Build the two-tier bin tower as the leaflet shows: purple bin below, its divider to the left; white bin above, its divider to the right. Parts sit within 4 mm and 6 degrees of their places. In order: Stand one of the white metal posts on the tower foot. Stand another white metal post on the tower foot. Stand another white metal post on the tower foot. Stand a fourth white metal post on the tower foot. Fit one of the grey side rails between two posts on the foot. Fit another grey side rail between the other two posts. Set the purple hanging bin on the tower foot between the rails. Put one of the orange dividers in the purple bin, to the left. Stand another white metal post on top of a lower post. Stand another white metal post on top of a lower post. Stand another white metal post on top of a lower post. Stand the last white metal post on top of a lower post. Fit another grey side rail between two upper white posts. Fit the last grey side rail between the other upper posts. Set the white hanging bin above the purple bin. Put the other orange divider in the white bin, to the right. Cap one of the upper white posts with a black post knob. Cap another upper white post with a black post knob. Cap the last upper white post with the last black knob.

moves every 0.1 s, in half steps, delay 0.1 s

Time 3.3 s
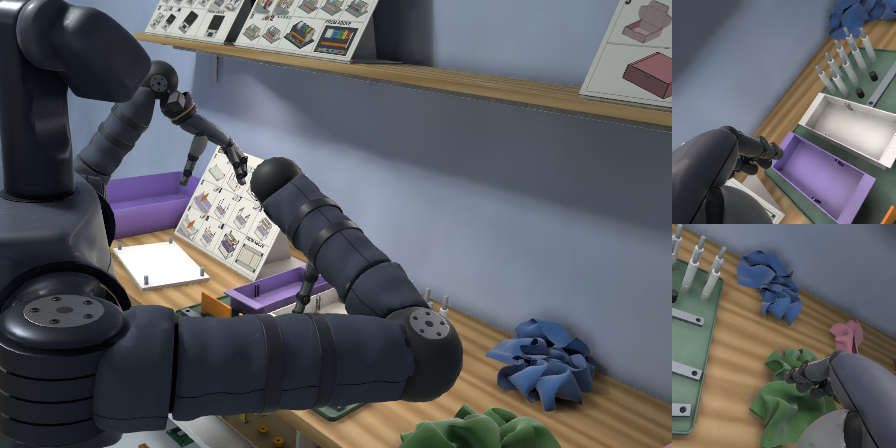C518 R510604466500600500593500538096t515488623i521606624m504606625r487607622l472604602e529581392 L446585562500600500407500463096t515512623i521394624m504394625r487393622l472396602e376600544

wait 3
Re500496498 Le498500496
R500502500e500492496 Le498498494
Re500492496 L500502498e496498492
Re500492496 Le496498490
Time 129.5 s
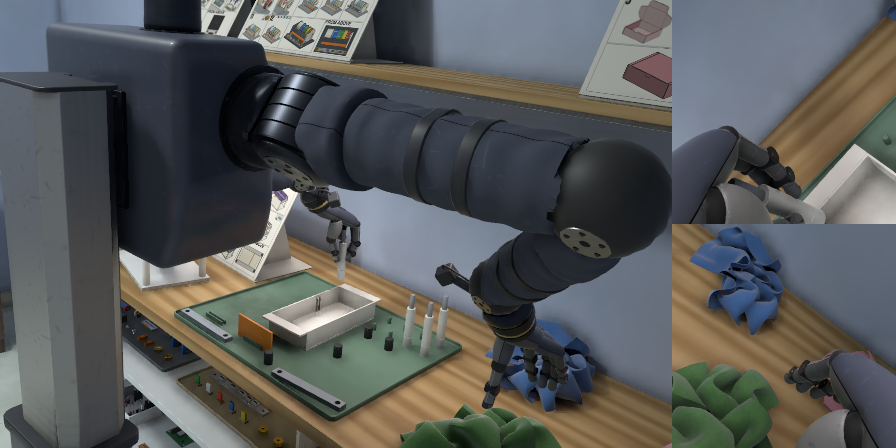C518 R578627453500600500578500563096t515488623i521606624m504606625r487607622l472604602e560532372 L510630589502600501419502442010t515465624i523441625m506440625r490457556l478458551e407581565

L409488557500476500500
L407486555500474500500t501486495
L405486555500474500500e428470503
L405488553500476500500e430464501
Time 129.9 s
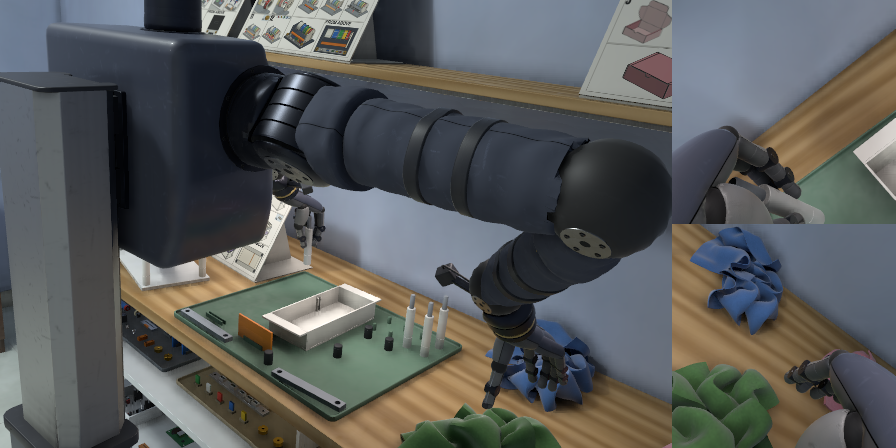C518 R578627453500600500578500563096t515488623i521606624m504606625r487607622l472604602e560532372 L490627601502600502431503427010t515465624i523440625m506440625r490457556l478458551e391576566

L402488551500476500500t500487496i499506498
L402486549502476500500
L402486549502474502500
L402486545500474502500
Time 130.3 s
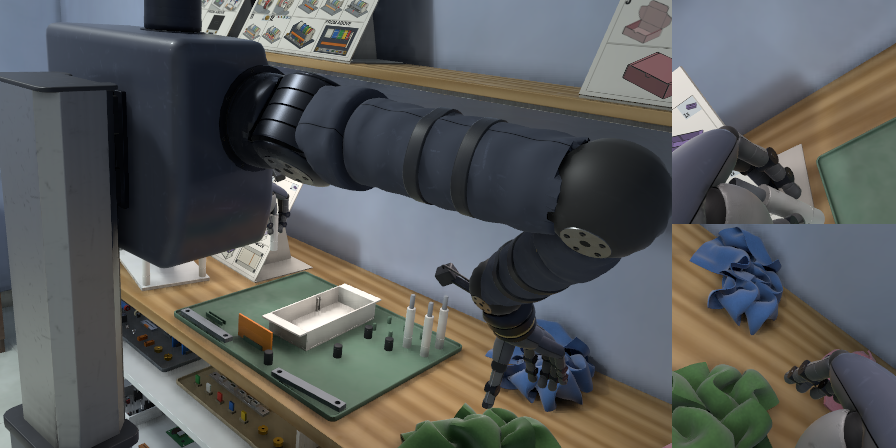C518 R578627453500600500578500563096t515488623i521606624m504606625r487607622l472604602e560532372 L469624612502600503446504416010t515465624i523441625m506440625r490457556l478458551e376568564

L400488543500476500500
L398488543500476500500m500508497
L398486541500474500500
L398486539502474500500
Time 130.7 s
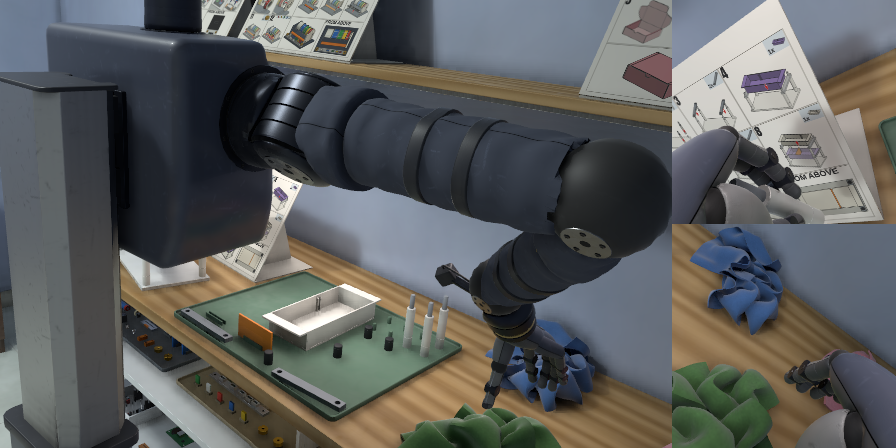C518 R578627453500600500578500563096t515488623i521606624m504606625r487607622l472604602e560532372 L447622622502600503462504407010t515465624i523441625m506440625r490457556l478458551e364558561

L398486537502476500500t500487496
L396486535500476500500
L396486535500474500500
L396488533500474502500
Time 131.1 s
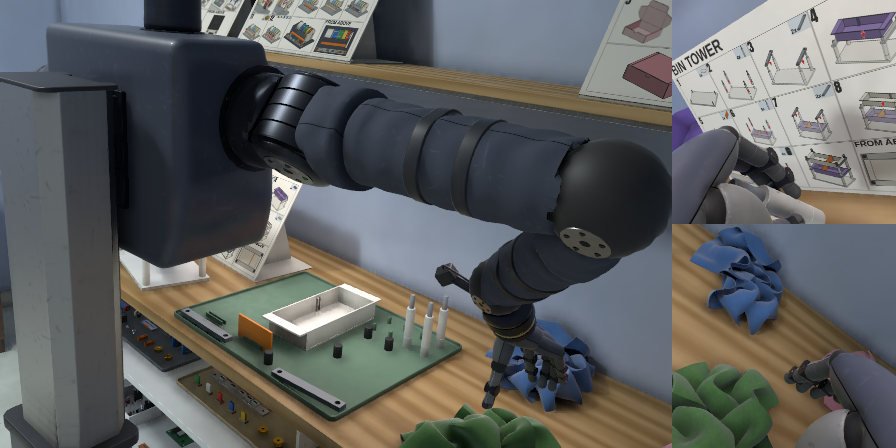C518 R578627453500600500578500563096t515488623i521606624m504606625r487607622l472604602e560532372 L424619630501600504481504402010t515465624i523441625m506440626r490457556l478458551e355546558

L396488533502474502500
L396486533502476500500
L396486533500476500500t500488496i499505498
L396486533500474500500
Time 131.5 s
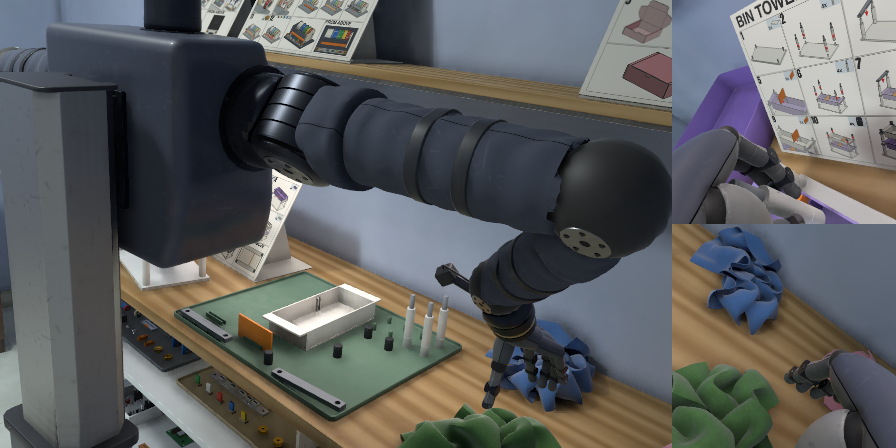C518 R578627453500600500578500563096t515488623i521606624m504606625r487607622l472604602e560532372 L402616637500600505499505400010t515465624i523441625m506440626r490457556l478458551e351534555

L396488533502474502500
L396486533502476502500
L396488533500476500500
L412494529500478500500t500487495m500508496
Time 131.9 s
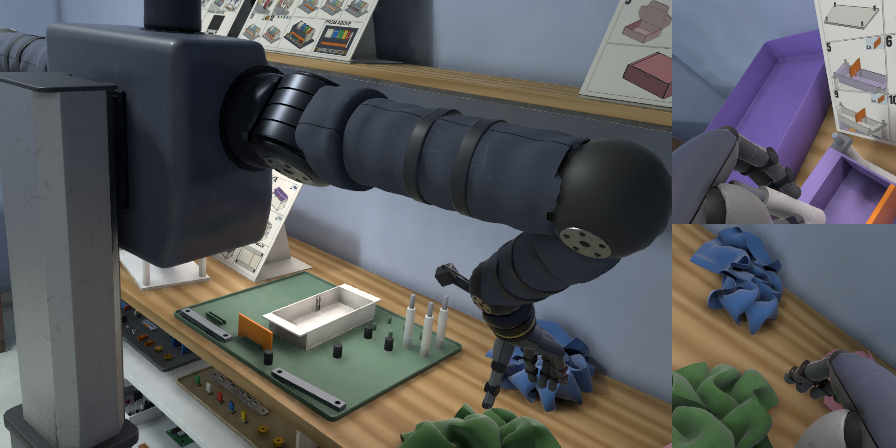C518 R578627453500600500578500563096t515488623i521606624m504606625r487607622l472604602e560532372 L379613645499600506518506402010t515465624i523441625m506440626r490457556l478458551e350529554

L436508521502484502500
L464514510502490502500
Lt500484495i499507498m500509496
L498502500t500482494m500510495
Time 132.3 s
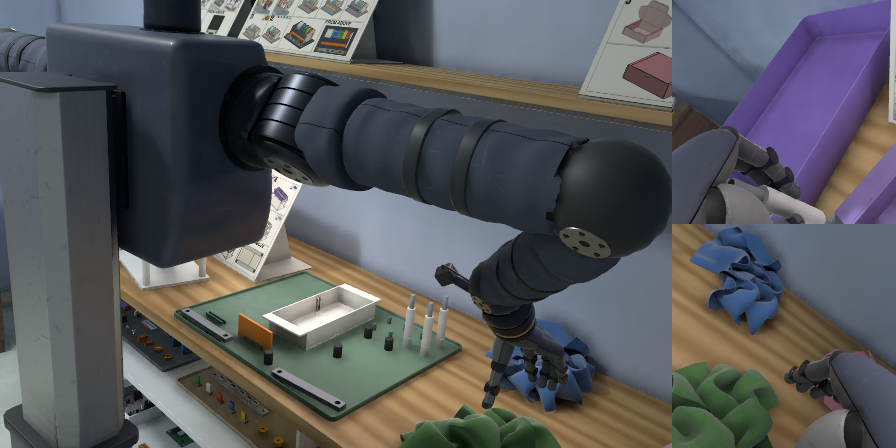C518 R578627453500600500578500563096t515488623i521606624m504606625r487607622l472604602e560532372 L367614649498600506529506404010t515465624i523441625m506440625r490457556l478458551e351530555

Li499508497
hold
L500502500498500500500t500483495i499507498
L502506500496500500500
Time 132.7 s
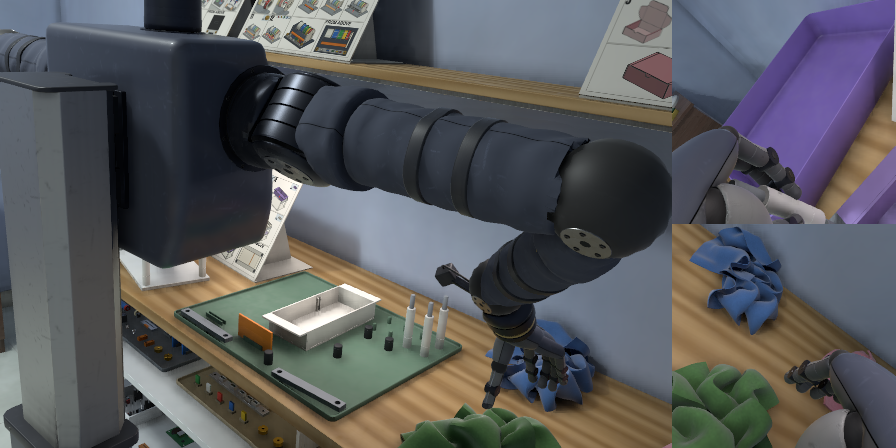C518 R578627453500600500578500563096t515488623i521606624m504606625r487607622l472604602e560532372 L367615648498600506529506404010t514465624i523442624m507440625r490457556l478458551e351531555

L504508502496500500500
L504510502496500500500t501485495i499505498m499509496
L502510500496500500500t501487495i499504498m499508496
L502510500t501488496i499503499m499507497
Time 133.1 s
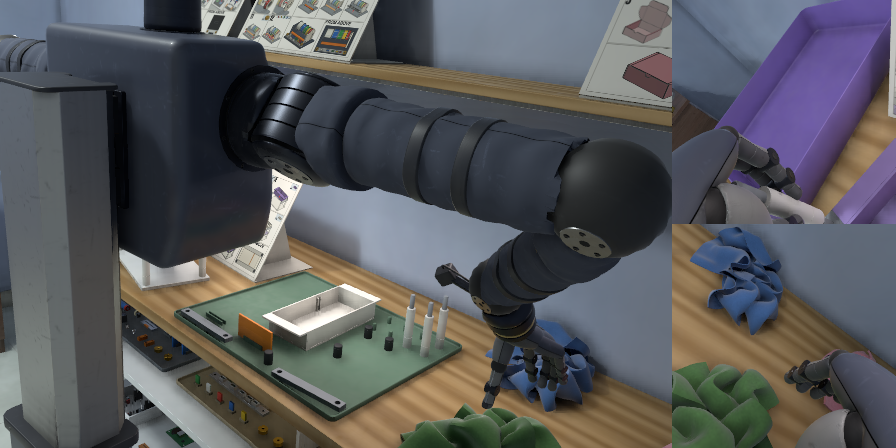C518 R578627453500600500578500563096t515488623i521606624m504606625r487607622l472604602e560532372 L367617649498600503529503404010t514466625i524442625m507440625r490457556l478458551e351534555

L500510500t501489496
L500512498t501487496i499505499m500509497
L500512498i499506498m500509496
L500512500t501486496
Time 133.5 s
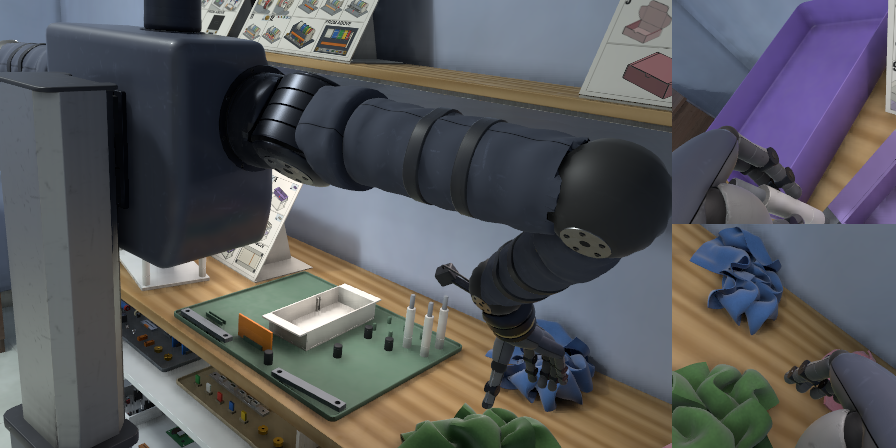C518 R578627453500600500578500563096t515488623i521606624m504606625r487607622l472604602e560532372 L367619648498600502529503404010t515465624i524441625m506440626r490457556l478458551e352536555

L500510500t501487496i499505498
L500510500
L500512500
L500512500
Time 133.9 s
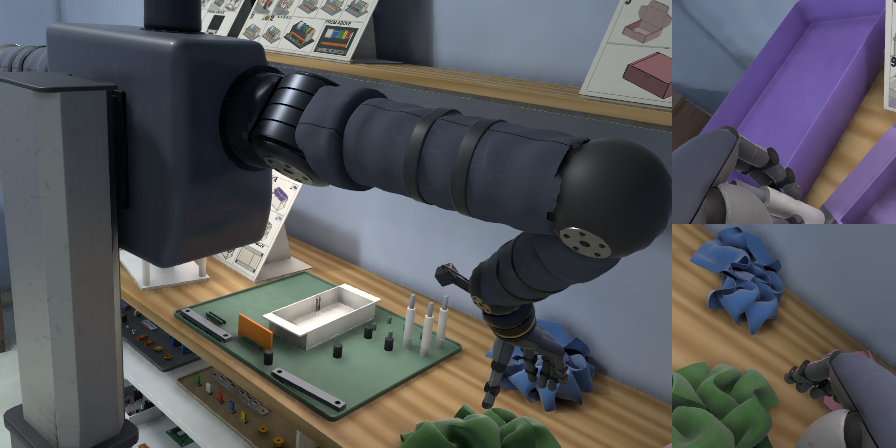C518 R578627453500600500578500563096t515488623i521606624m504606625r487607622l472604602e560532372 L367622648498600502529503404010t515466624i524441625m507440625r490457556l478458551e352538556

L500510500t501487496m500508497
hold
L500506498
hold
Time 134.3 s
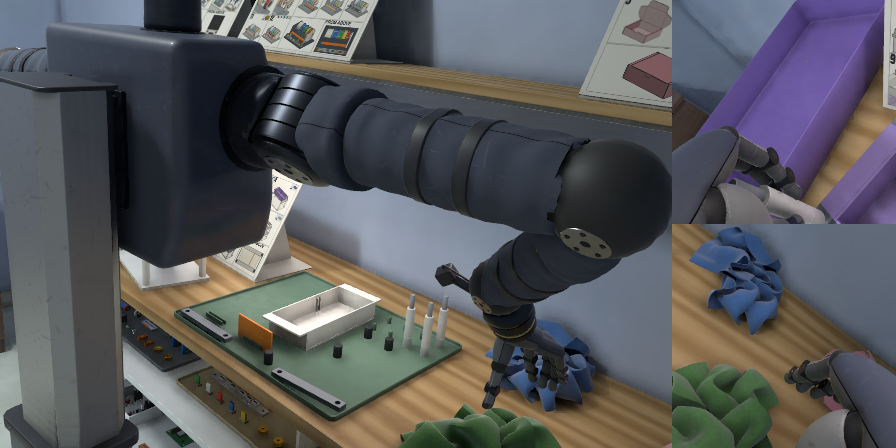C518 R579627453500600500578500563096t515488623i521606624m504606625r487607622l472604602e560532372 L367623648498600503529503404010t515466624i524441625m507440625r490457556l478458551e352539556

hold
L500502502
hold
L500502500
hold
L500500500
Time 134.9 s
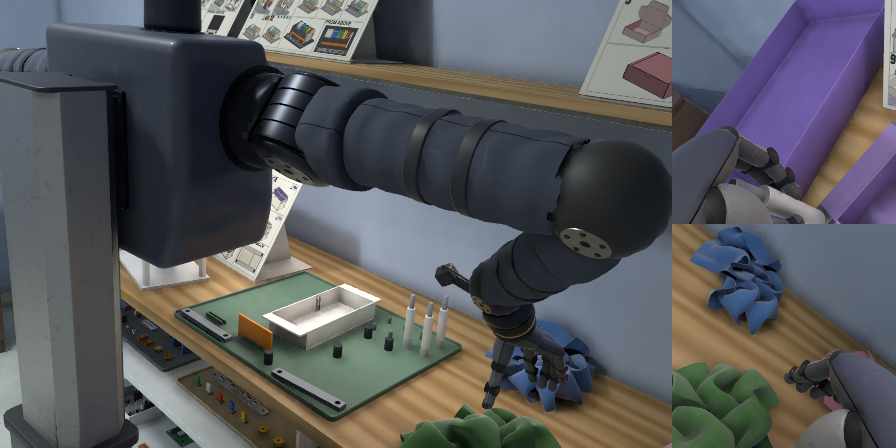C518 R578627453500600500578500563096t515488623i521606624m504606625r487607622l472604602e560532372 L367623649498600502529503404010t515466624i524441625m507440625r490457556l478458551e352538556

hold
hold
hold
Lt502487496i499504499m499508496
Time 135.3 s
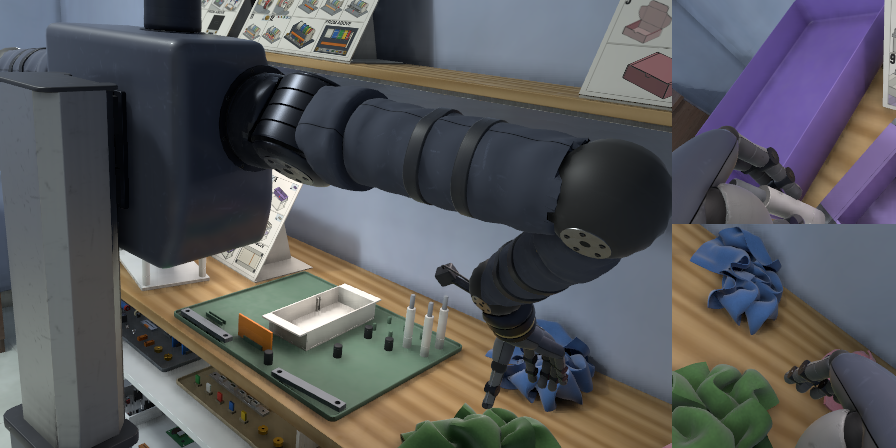C518 R578627453500600500578500563096t515488623i521606624m504606625r487607622l472604602e560532372 L367623649498600502529503404010t515466624i524441625m507440625r490457556l478458551e352538556

L500502500t501494498i499502499m499504498
L500504500t499500500i500501500m500501500
L500506498t500502500i500499500m501498500
Lt500503500i500497500m501497500
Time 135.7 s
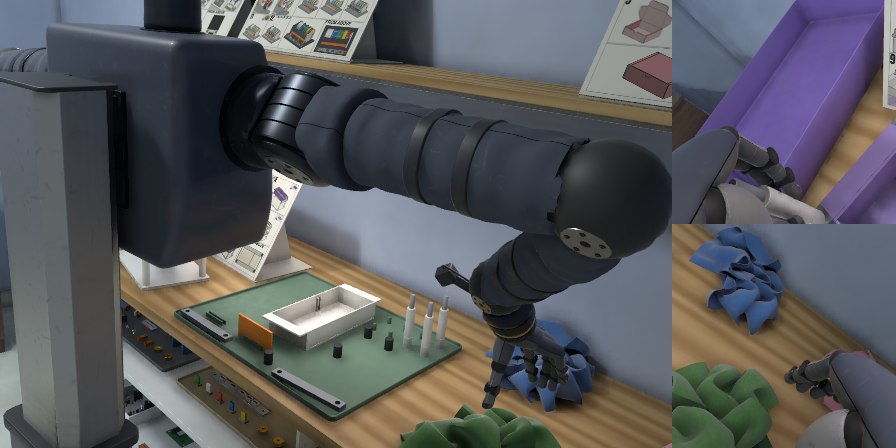C518 R579627453500600500578500563096t515488623i521606624m504606625r487607622l472604602e560532372 L367623648498600502529503404013t514468625i524441625m507439626r490457556l478458551e352539556

Lt500503500i500496500m500496500
Lt500507500i500491500m500492500r500501502l500501501
Lt500507500i500493500m499493500r500500504l501503503
Lr500501504l500501504
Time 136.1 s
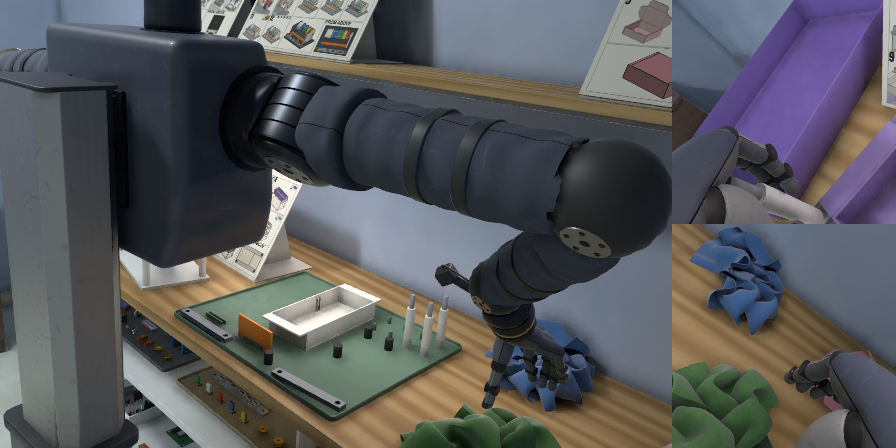C518 R578627453500600500578500563096t515488623i521606624m504606625r487607622l472604602e560532372 L367624648498600502529503404027t514474625i524433625m507432625r490458558l478459552e352539556

Lm499499500r500503504l500501503
Lr500503504l500499504
Lr500501505l501501504
Ll501501504
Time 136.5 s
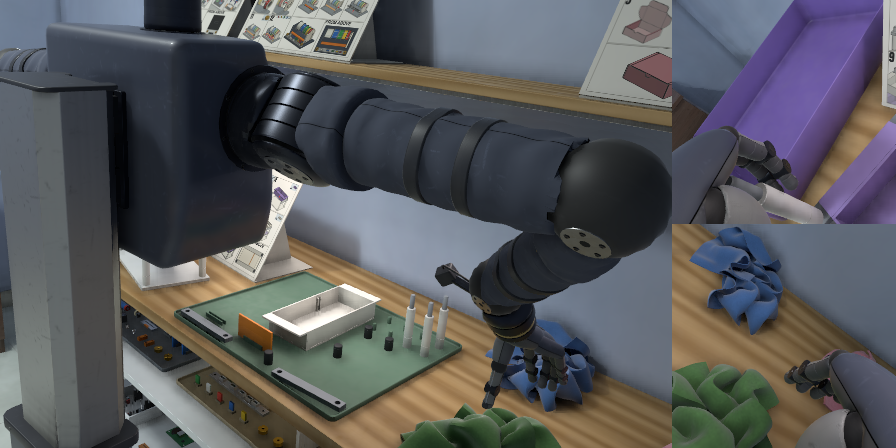C518 R578627453500600500578500563096t515488623i521606624m504606625r487607622l472604602e560532372 L367623648498600502529503404030t514476624i524432625m506431625r490460563l478460557e352539556

L500482500r500500502
L500452500r500500501
L500420500i500499501
L502400498500502500500
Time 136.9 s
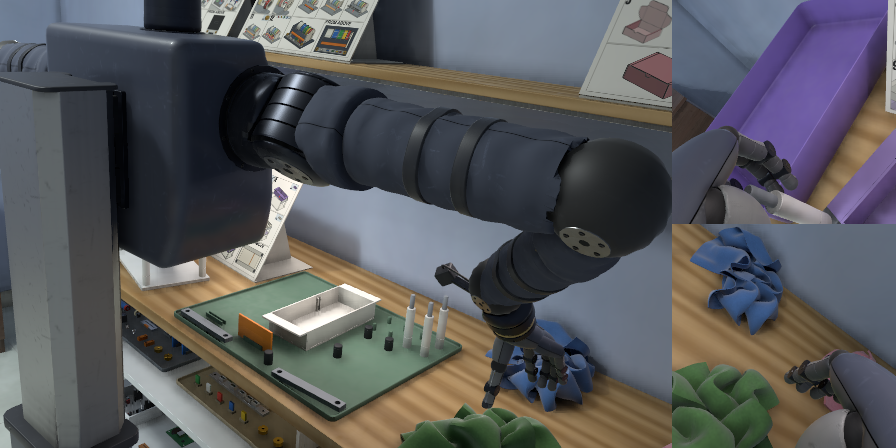C518 R578627453500600500578500563096t515488623i521606624m504606625r487607622l472604602e560532372 L367614649498600502529503404030t514476624i524431625m506431625r490460566l479461559e351532555

L522410486500508500500
L556446467498516500500
L584482455498522500500
L596504449498524500500
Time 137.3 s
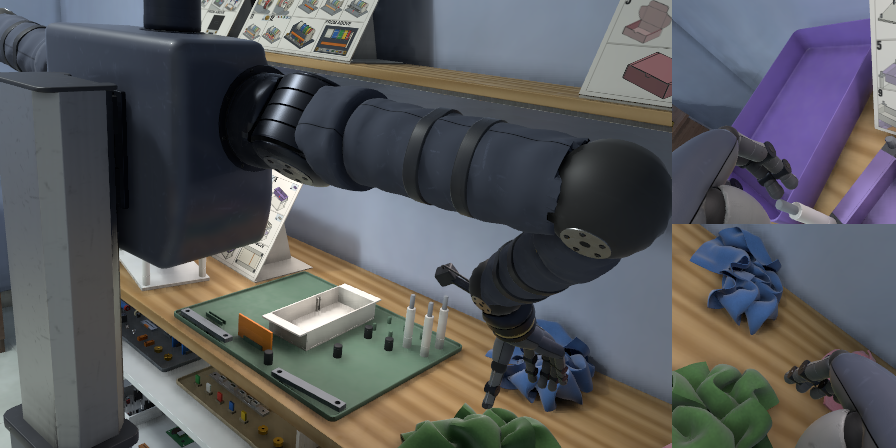C518 R578627453500600500578500563096t515488623i521606624m504606625r487607622l472604602e560532372 L378601642498600502518503402031t514476624i524430626m506431625r490460566l479461559e350520552

L597512447500522500500
L597514445500522498500
L597512445498522498500
L595512445498522498500
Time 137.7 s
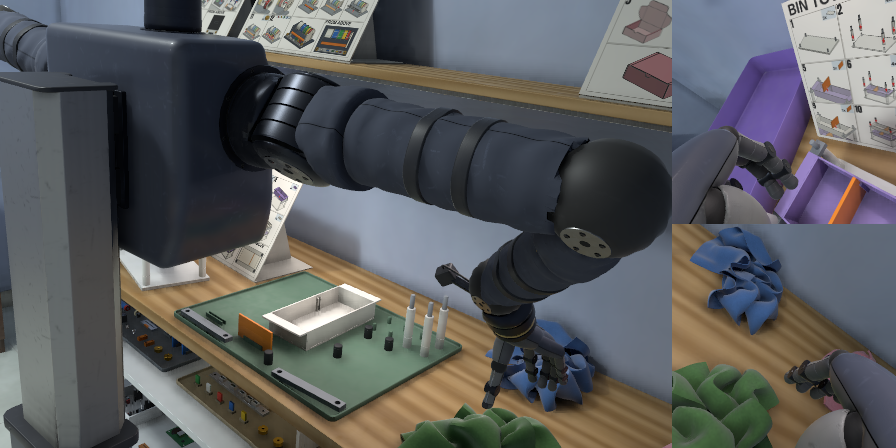C518 R578627453500600500578500563096t515488623i521606624m504606625r487607622l472604602e560532372 L399604631498600502502502400031t514476624i524430626m506431625r490460566l479461559e350521552

L597512447500522498500
L597514447498524500500
L597514447498524500500
L595512447500522500500
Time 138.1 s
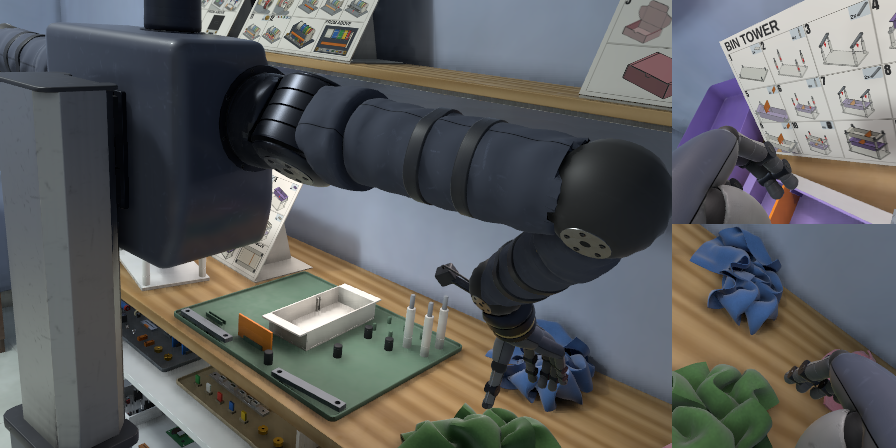C518 R578627453500600500578500563096t515488623i521606624m504606625r487607622l472604602e560532372 L421606619499600502484502401031t514476624i524430626m506431625r490460566l479461559e351531555

L597512445500522498500
L597512445498522498500
L597512445498522500500
L597512447500522500500
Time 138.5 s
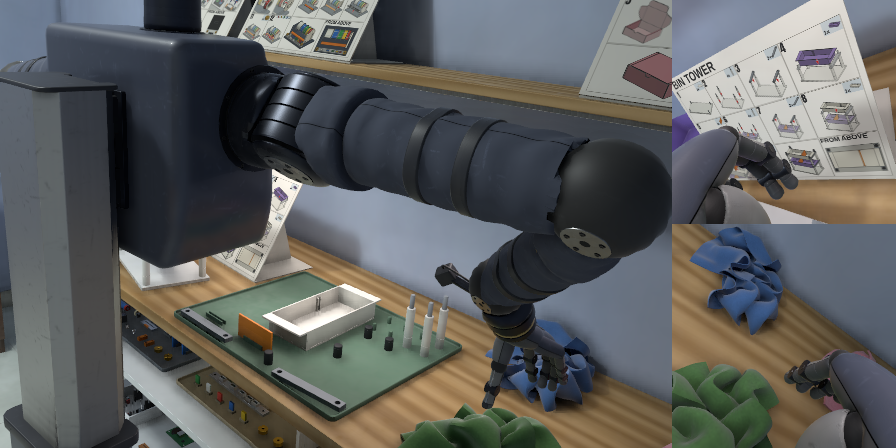C518 R578627453500600500578500563096t515488623i521606624m504606625r487607622l472604602e560532372 L442609607499600502468501405031t514476624i524430626m506431625r490460566l479461559e357550559

L597514447500522500500
L597514445500524500500
L597512445500524500500
L597512447500522500500e574560515
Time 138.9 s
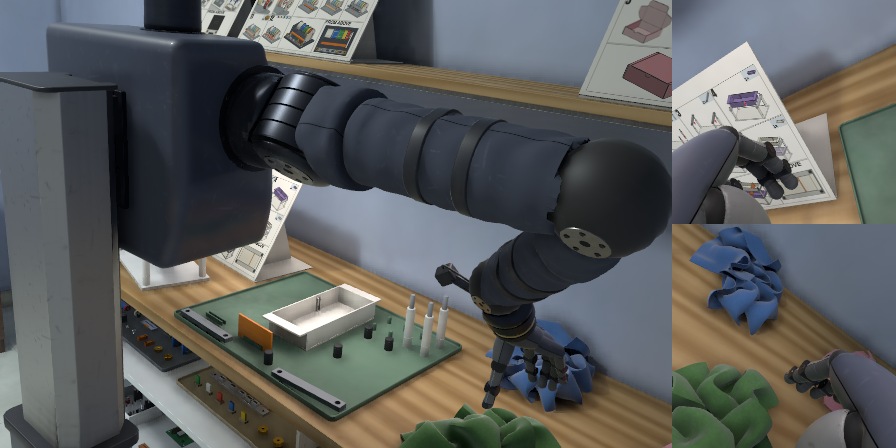C518 R578627453500600500578500563096t515488623i521606624m504606625r487607622l472604602e560532372 L463612595500600502452501412031t514476624i524430626m506431625r490460566l479461559e371567562

L597512447498522500500
L597512445498522498500
L597512445500522498500
L595512445500522500500
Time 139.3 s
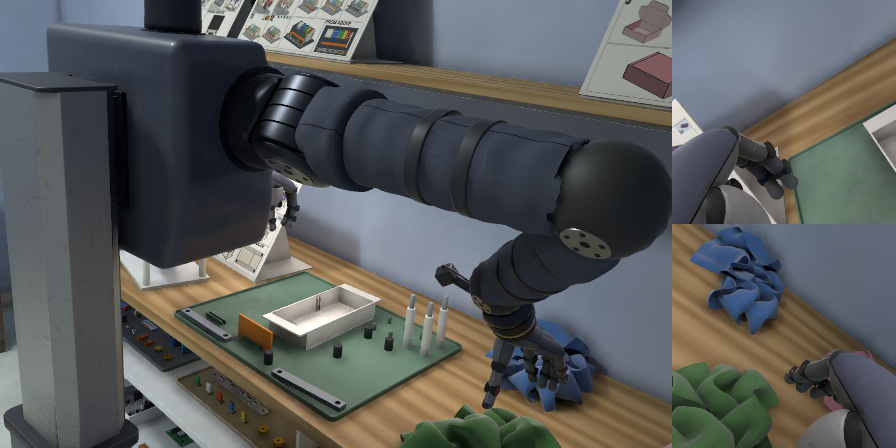C518 R578627453500600500578500563096t515488623i521606624m504606625r487607622l472604602e560532372 L484614583500600501439501421031t514476624i524430626m506431625r490460566l479461559e389579564

L595512447500522500500
L597512447500522500500
L597512445500522500500e586518495
L595512445500522498500
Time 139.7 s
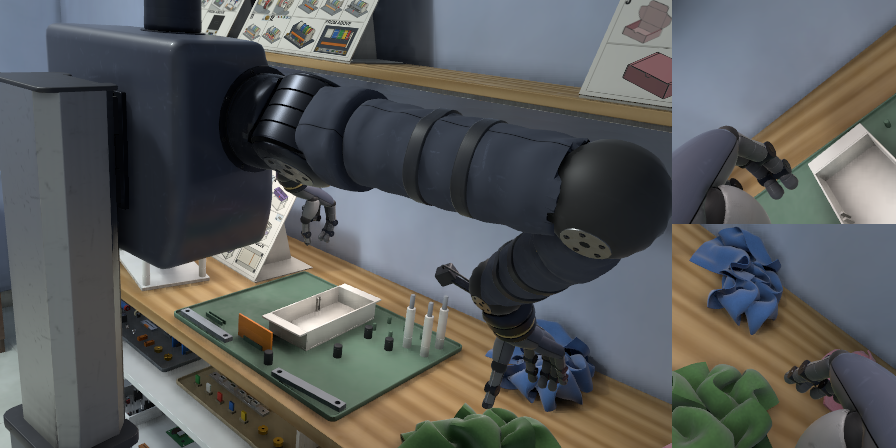C518 R579627453500600500578500563096t515488623i521606624m504606625r487607622l472604602e560532372 L506617572499600501426500433031t514476624i524430626m506431625r490460566l479461559e408585563

L595512447500522498500
L597512445498522500500
L597510445498524500500
L595512445500524498500
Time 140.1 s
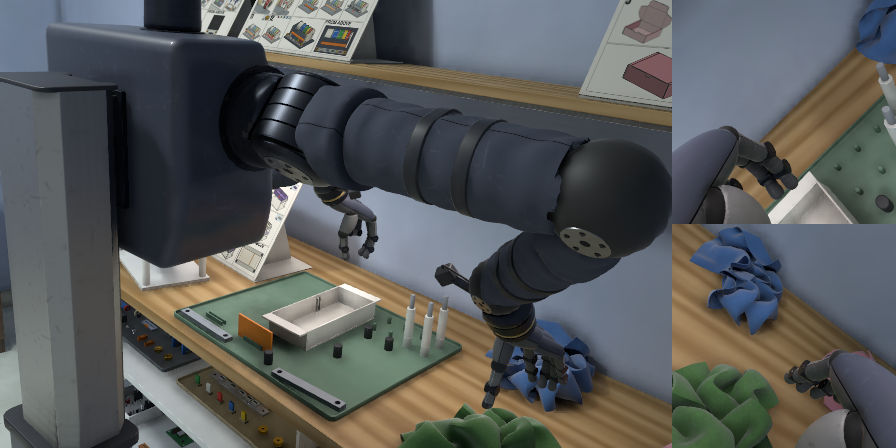C518 R578627453500600500578500563096t515488623i521606624m504606625r487607622l472604602e560532372 L527620560499600500416499446031t514476624i524430626m506431625r490460566l479461559e428587559

L595512447500522498500e584492477
L595510447500522498500
L586516453500520498500
L564530463500516498500
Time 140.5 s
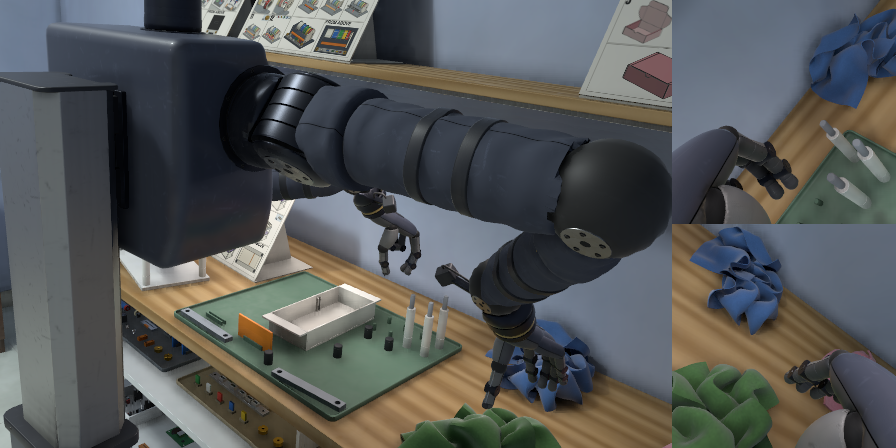C518 R579627453500600500578500563096t515488623i521606624m504606625r487607622l472604602e560532372 L547623549500600500408500461031t514476624i524430626m506431625r490460566l479461559e446585553

L538528480500510498500
L514516492
hold
hold
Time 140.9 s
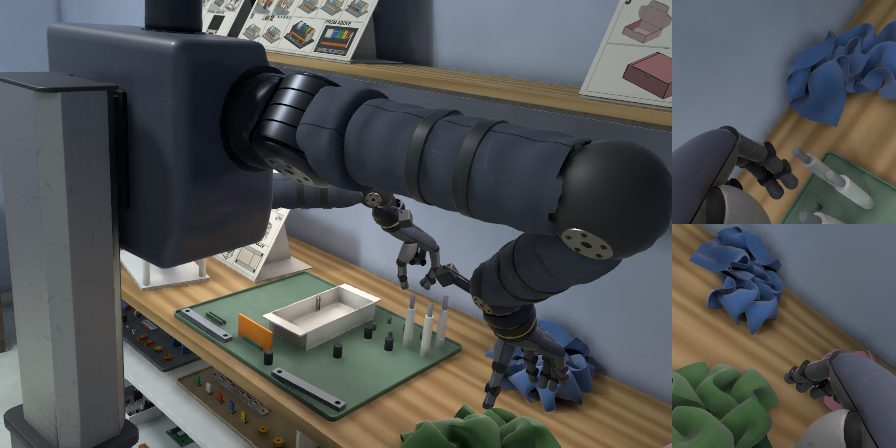C518 R579627453500600500578500563096t515488623i521606624m504606625r487607622l472604602e560532372 L552627546500600500406500465031t514476624i524430626m506431625r490460566l479461559e450585550

hold
hold
L500522500
L498544502
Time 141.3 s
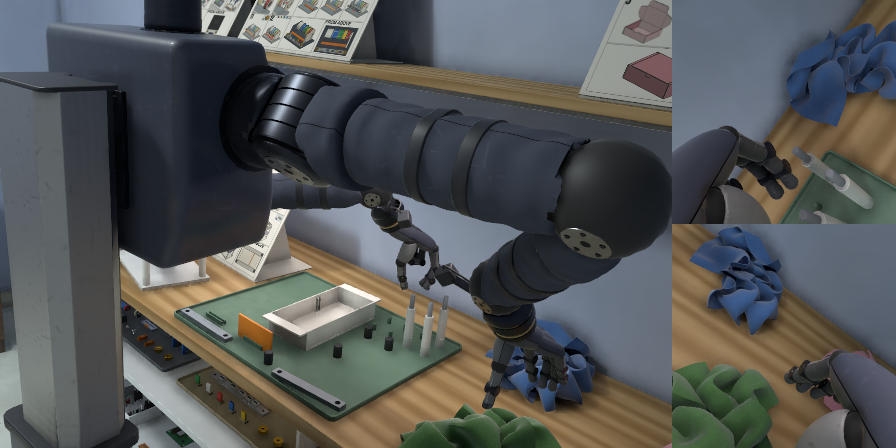C518 R579627453500600500578500563096t515488623i521606624m504606625r487607622l472604602e560532372 L552628546500600500406500465031t514476624i524430626m506431625r490460566l479461559e450586550

L498556500
L498558500500500500500
L498560500
L498558500
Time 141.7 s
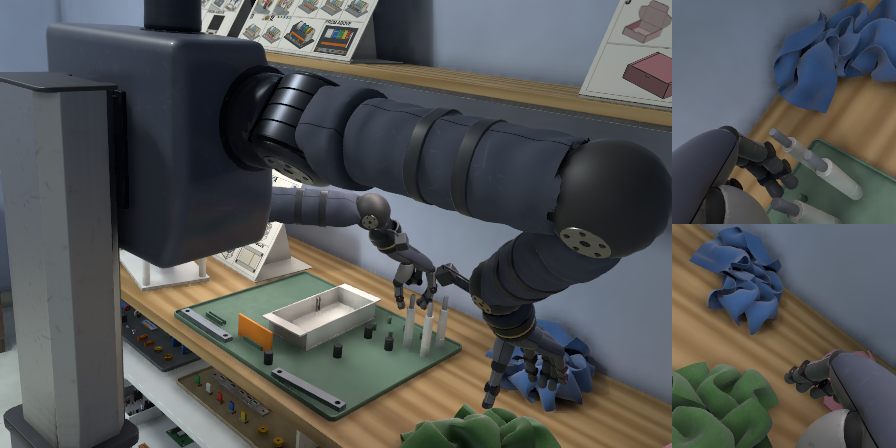C518 R579627453500600500578500563096t515488623i521606624m504606625r487607622l472604602e560532372 L552641546500600500406500465031t514476624i524430626m506431625r490460566l479461559e449589546

L498550500
L500536500
L500518500
hold
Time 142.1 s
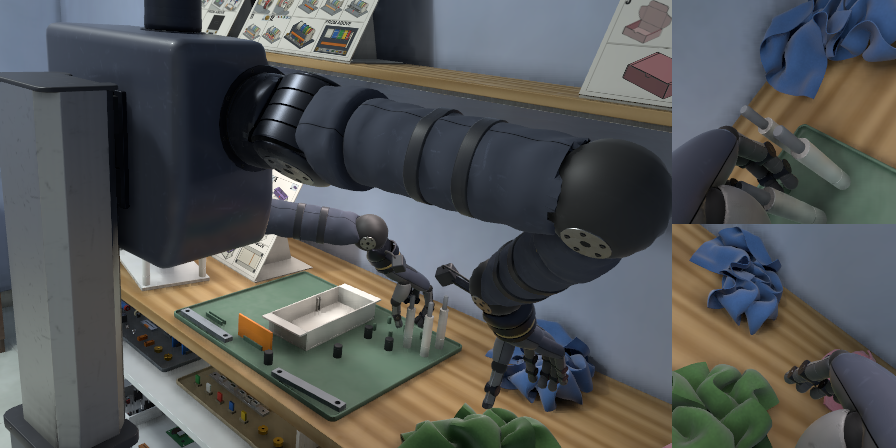C518 R579627453500600500578500563096t515488623i521606624m504606625r487607622l472604602e560532372 L552649546500600500406500465031t514476624i524430626m506431625r490460566l479461559e449591543

hold
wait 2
Lt501491500i500510500m500509500
Lt501496499i500503499m500502499
Lt501486497i499508498m500506498r500500498l500500499
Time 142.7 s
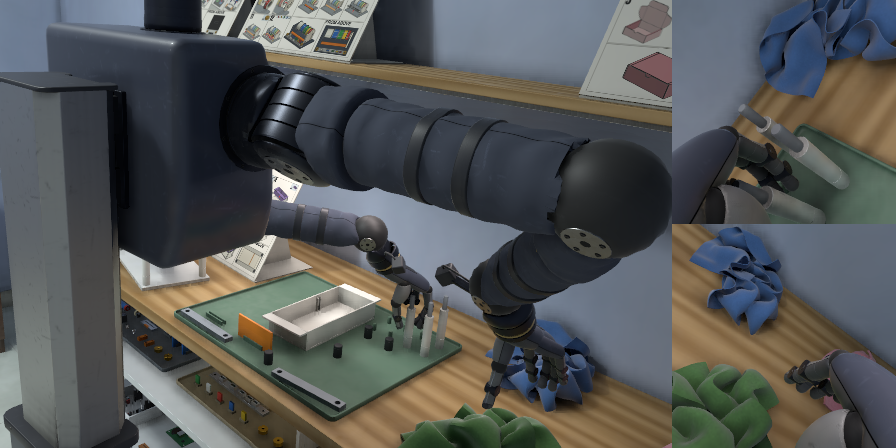C518 R579627453500600500578500563096t515488623i521606624m504606625r487607622l472604602e560532372 L552649546500600500406500465020t515471624i524436626m506436625r490460566l479461559e449591543

Lt500496500i500506500m500505500r500500501l500500501
Lt500499501i500504501m500503501r500500501l500500501
Lt500506501i500497500m500500501l500500501
Lt501490497i499503498m500502498r500500499l500500499
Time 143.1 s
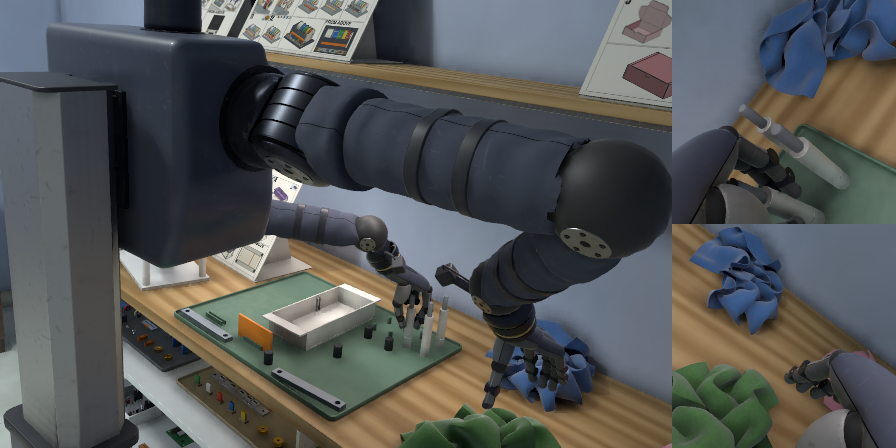C518 R578627453500600500578500563096t515488623i521606624m504606625r487607622l472604602e560532372 L552649546500600500406500465015t515469624i523439626m506438625r490460566l479461560e449591543

Lt502477492i498512496m500511495r500500497l501500497
Lt503470488i498517495m499515494
Li498516494m499515494r500500497l501499497
L500486500t503474489m499513494r500500497l501500497e500492510
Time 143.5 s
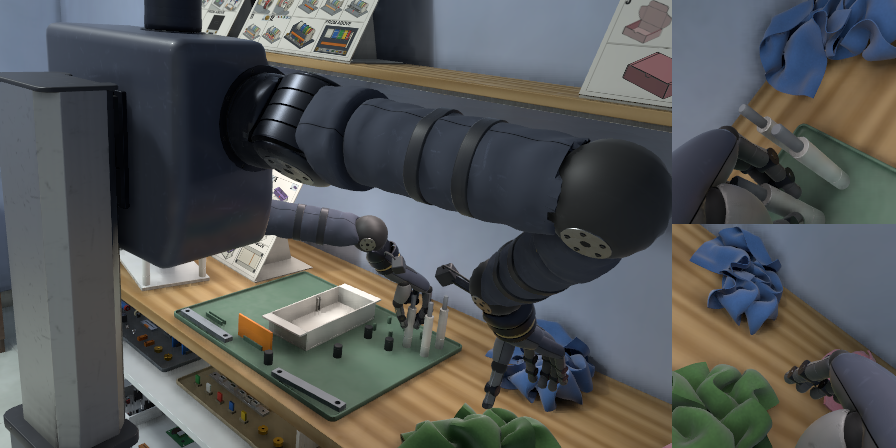C518 R579627453500600500578500563096t515488623i521606624m504606625r487607622l472604602e560532372 L552649546500600500406500465008t516464623i524442625m506440625r490460563l479461557e449591543

L500458500t502477490i497513495m500512494r500500497
L486440510500494500500t502479492i497510496m500511495r500500497l500500498
L460440530500486500500t502481492m500510495r500500497l500500498
L436454549500482500500t502483494i498509497m500509496l500500498
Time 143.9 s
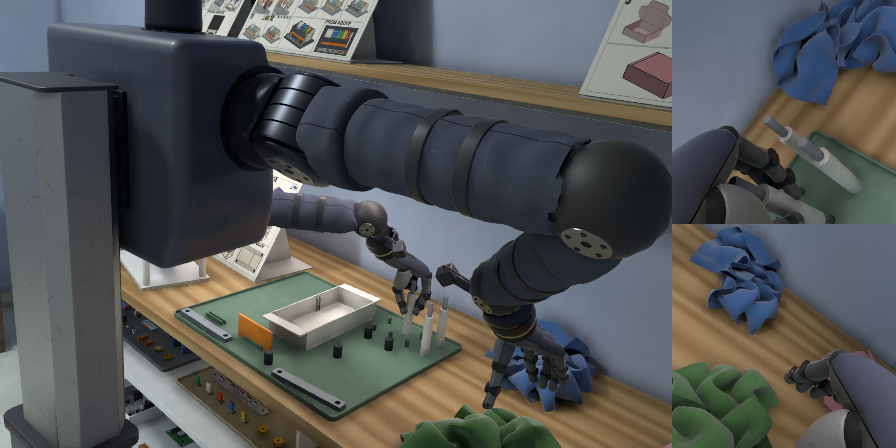C518 R579627453500600500578500563096t515488623i521606624m504606625r487607622l472604602e560532372 L548639549500600500408501460009t515464623i523442625m506440625r490460560l479461554e445590548

L423472559500482500500t502484494m500508496r500499498l500499498
L417484565500480500500t501485495i499508497r500499498e424500537
L417488567500480500500t501486495l500499499
L419486565500480500500r499499499l500499499
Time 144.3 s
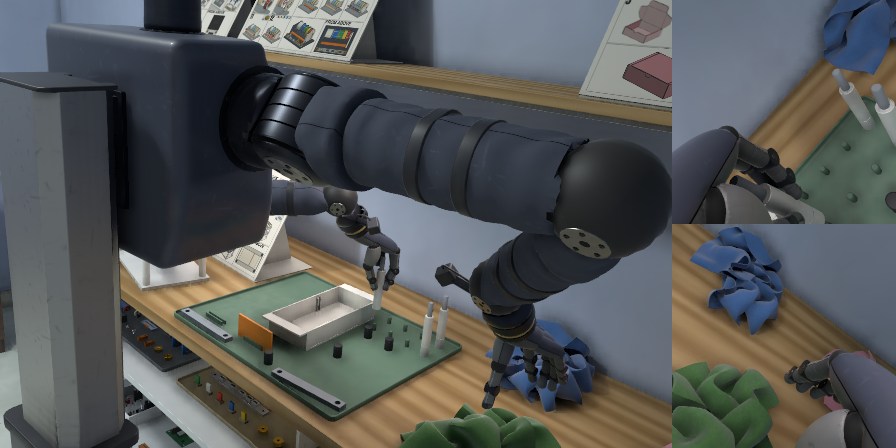C518 R578627453500600500578500563096t515488623i521606624m504606625r487607622l472604602e560532372 L531634562501600501415501447009t516465624i524442625m506440625r490459557l479460552e429590556

L417486563500480500500m500508497
L417486565500480500500t501485495r500499499l500499499
L417486565500482500500
L417486565500482500500e426478519
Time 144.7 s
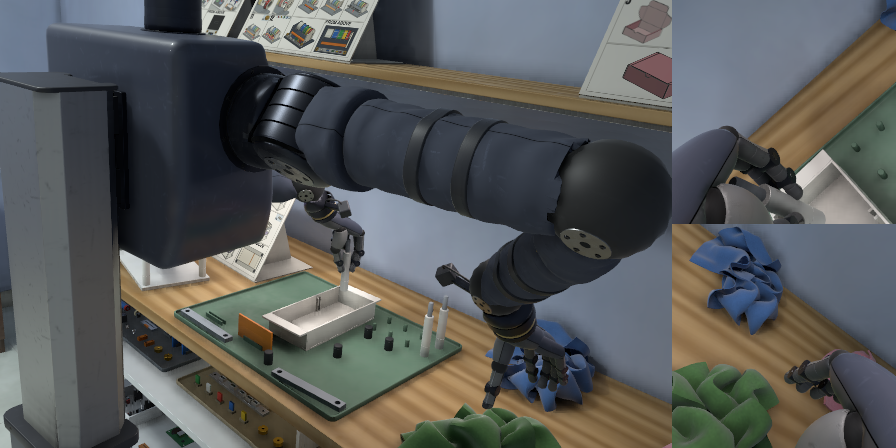C518 R579627453500600500578500563096t515488623i521606624m504606625r487607622l472604602e560532372 L513630576502600501424502435009t516465624i524442625m506440625r490459556l478458551e412588560

L417488565500480500500r499498499e428474517
L417486565500480500500
L417486565500480500500
L417486565502480500500
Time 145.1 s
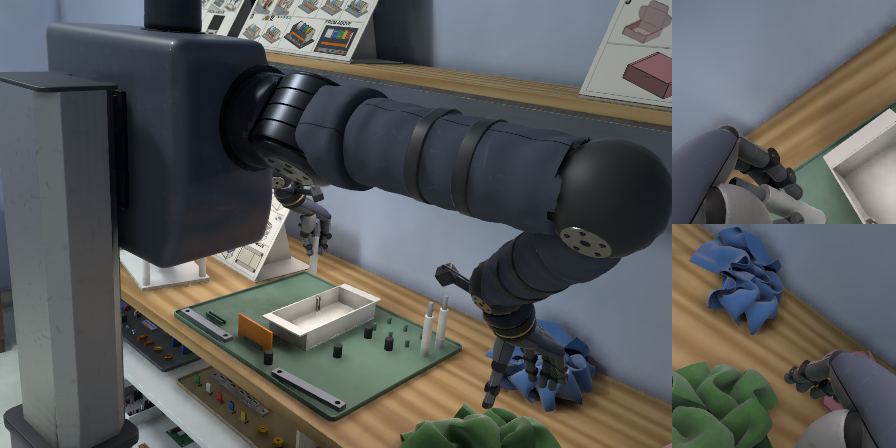C518 R579627453500600500578500563096t515488623i521606624m504606625r487607622l472604602e560532372 L495628591502600501434502425009t516465624i524442625m506440625r490457556l478458551e397583563

L417486565502480500500
L417488565500480500500
L417486565500480500500
L417486565502480500500e446460503
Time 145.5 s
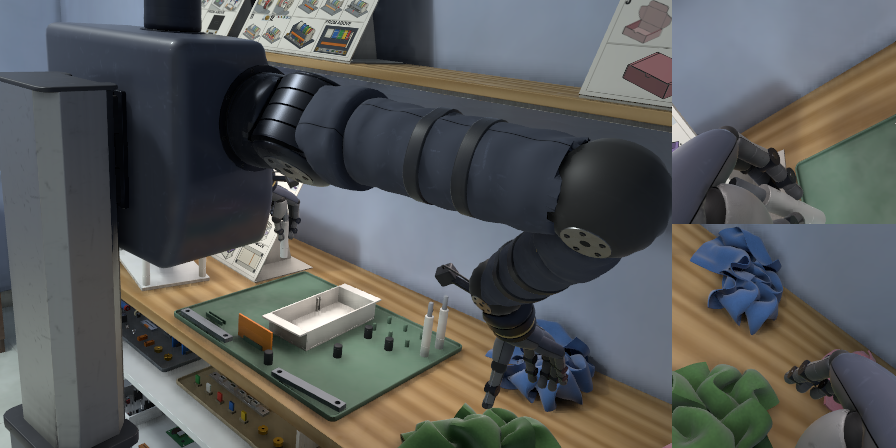C518 R578627453500600500578500563096t515488623i521606624m504606625r487607622l472604602e560532372 L476625605502600502446503416009t516465624i524442625m506440625r490457556l478458551e383577563

L417486565502482500500
L417486565500482500500
L417486565500480500500
L417486565502480500500
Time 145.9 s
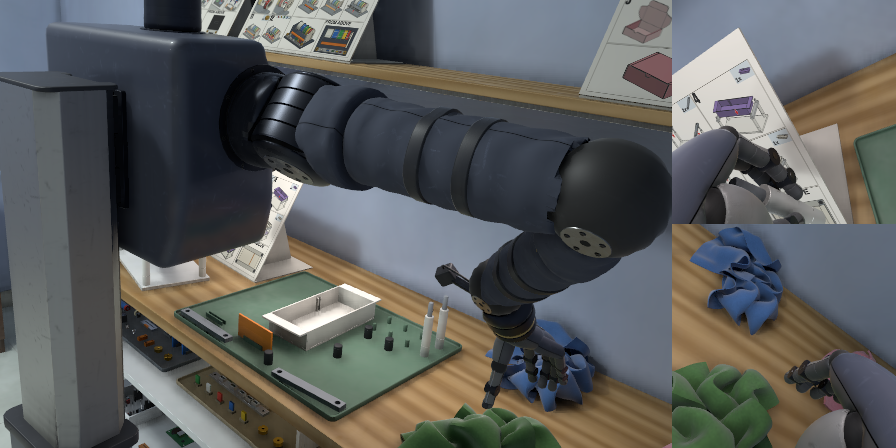C518 R578627453500600500578500563096t515488623i521606624m504606625r487607622l472604602e560532372 L458622619502600503459504409009t516465624i524442625m506440625r490457556l478458551e373568563

L417486565502480500500
L417486565500480500500
L417486565500480502500
L417486565502480502500t502486495
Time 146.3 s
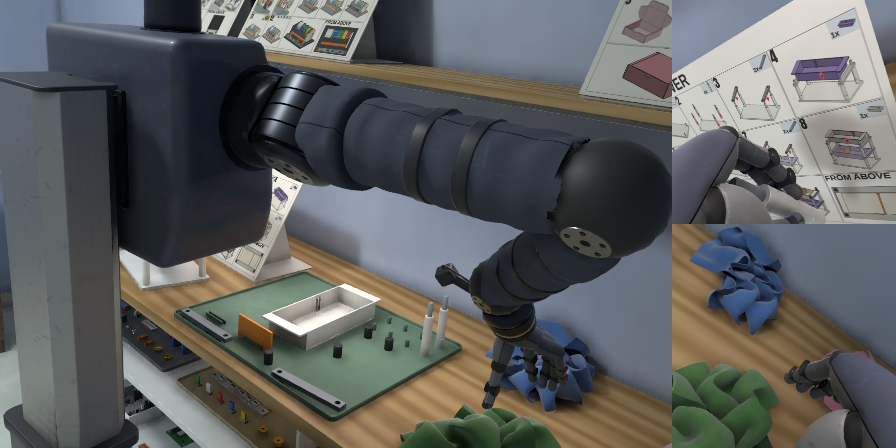C518 R578627453500600500578500563096t515488623i521606624m504606625r487607622l472604602e560532372 L440619633501600504473504404009t516465624i524442625m506440625r490457556l478458551e367561562

L417486565502480500500
L417484565502480500500
L417484563502480500500e492478504
L419486565502480500500
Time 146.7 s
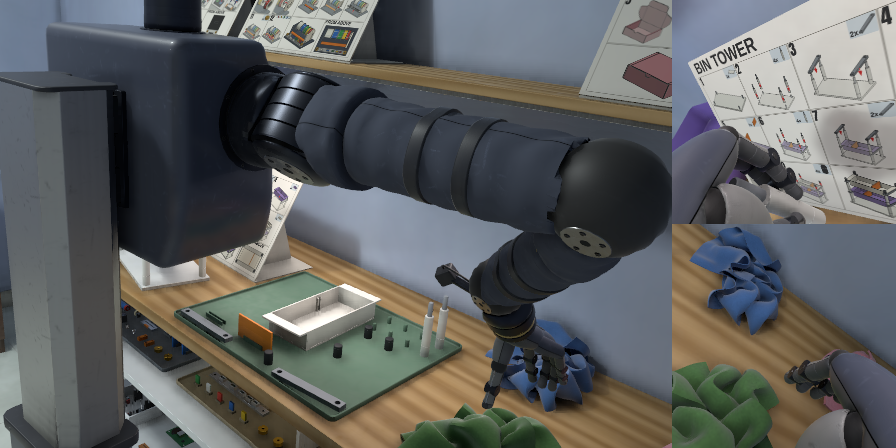C518 R578627453500600500578500563096t515488623i521606624m504606625r487607622l472604602e560532372 L422616647501600505488505401009t516465624i524442625m506440625r490457556l478458551e364557562

L417486565502480500500
L419486563502480500500
L419486563502480502500
L431494555502484502500
